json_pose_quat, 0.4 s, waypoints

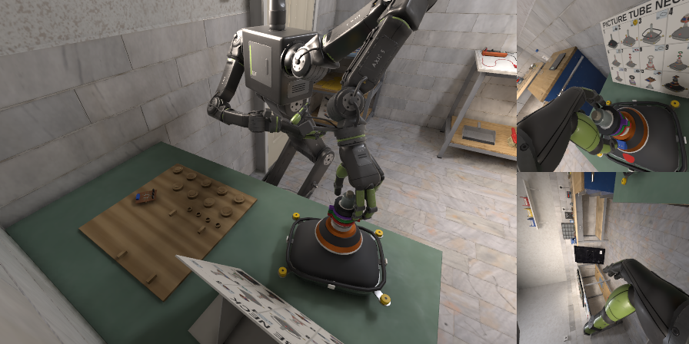R 13 256 244, -94 11 34, -12 80 -59, 96, tips 15 -12 123, 21 106 124, 4 106 125, -13 107 122, -28 104 102. L 250 623 236, 1 -1 -100, -24 -97 1, 67, tips 15 -6 124, 24 -88 125, 6 -88 125, -10 -39 64, -21 -39 59. Base. Camera 629 858 650, -40 -68 -62, -85 53 -3
{"right": {"position": [0.013, 0.256, 0.244], "rotation": [0.785, -0.222, -0.531, 0.229], "gripper": 0.096, "thumb": [0.015, -0.012, 0.123], "index": [0.021, 0.106, 0.124], "middle": [0.004, 0.106, 0.125], "ring": [-0.013, 0.107, 0.122], "little": [-0.028, 0.104, 0.102]}, "left": {"position": [0.250, 0.623, 0.236], "rotation": [0.006, 0.993, -0.122, 0.004], "gripper": 0.067, "thumb": [0.015, -0.006, 0.124], "index": [0.024, -0.088, 0.125], "middle": [0.006, -0.088, 0.125], "ring": [-0.010, -0.039, 0.064], "little": [-0.021, -0.039, 0.059]}, "base": [0.000, 0.000, 0.000]}

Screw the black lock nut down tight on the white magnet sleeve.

{"right": {"position": [0.014, 0.256, 0.244], "rotation": [0.786, -0.222, -0.530, 0.229]}, "left": {"position": [0.252, 0.624, 0.236], "rotation": [0.002, 0.962, 0.274, -0.001], "ring": [-0.010, -0.040, 0.065], "little": [-0.021, -0.039, 0.060]}}
